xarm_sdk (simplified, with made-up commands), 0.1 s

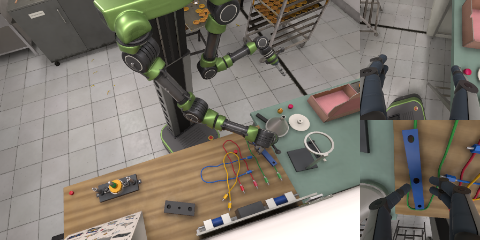R 596 115 905, -1 -1 -100, -10 -99 2, 37, tips 0 -28 146, 12 27 147, -12 27 147. L 268 575 974, 17 55 -82, 95 -30 0, 126, tips 0 75 145, 12 -74 147, -12 -74 147. Base. Camera 740 -430 2047, -45 22 -87, 59 80 -10
right.set_servo_cartesian([596.4, 115.1, 905.3, 179.1, 0.7, -5.7])
right.set_gripper_position(251)
right.move_thumb(0.0, -27.7, 145.5)
right.move_index(11.5, 26.9, 147.0)
right.move_middle(-11.5, 26.5, 146.6)
left.set_servo_cartesian([267.7, 574.7, 973.9, -180.0, -34.9, 72.4])
left.set_gripper_position(850)
left.move_thumb(0.0, 75.2, 145.4)
left.move_index(11.5, -74.1, 146.5)
left.move_middle(-11.5, -74.1, 146.5)
base.move(0.0, 0.0, 0.0)

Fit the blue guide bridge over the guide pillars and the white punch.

right.set_servo_cartesian([599.1, 120.9, 901.3, 179.5, 0.4, -5.8])
right.move_index(11.5, 27.0, 147.0)
right.move_middle(-11.5, 26.6, 146.5)
left.set_servo_cartesian([267.6, 574.2, 974.2, -180.0, -35.0, 72.4])
base.move(-0.2, 0.0, 0.0)
